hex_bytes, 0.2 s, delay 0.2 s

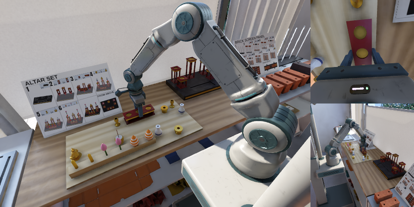R -123 537 652, 0 100 0, -44 0 90, 56. Base. Camera 587, -4 60 80, 100 6 0

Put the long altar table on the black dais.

7CA7FD6E88008008008A7800800800
